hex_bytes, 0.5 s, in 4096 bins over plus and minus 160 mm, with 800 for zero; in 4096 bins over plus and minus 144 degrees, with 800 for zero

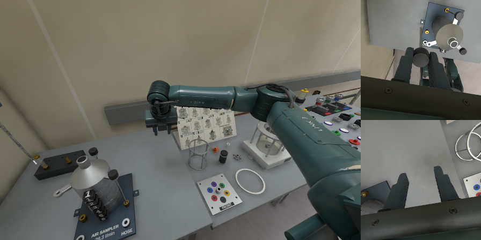R -74 351 433, -7 94 34, 98 1 18, 42. L -412 129 248, 1 100 -1, 95 -1 31, 24. Base. Camera 573, 0 56 83, 100 0 0

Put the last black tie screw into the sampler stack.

8008008008008008009D959690F889804800616DE87FC7FC800
